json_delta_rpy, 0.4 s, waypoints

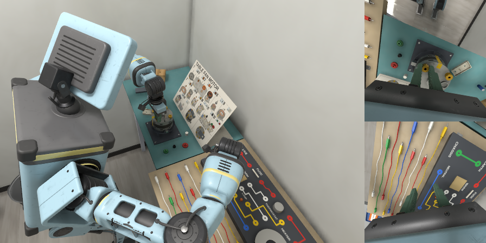R 497 -356 1013, -1 -1 -100, 86 52 -1, 42. L 433 75 992, 0 -1 -100, -3 100 0, 17. Base. Camera 158 -608 1794, 35 56 -75, 87 -50 3

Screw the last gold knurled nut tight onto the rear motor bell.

{"right": {"position": {"x": -0.1, "y": 0.2, "z": 0.0}}, "left": {"position": {"x": -0.6, "y": 0.7, "z": 0.0}, "rotation": {"roll": 0.2, "pitch": -0.7, "yaw": -53.0}, "grip": 0.00}, "base": {"forward": 0.1, "left": 0.1, "turn_left": 0.0}}
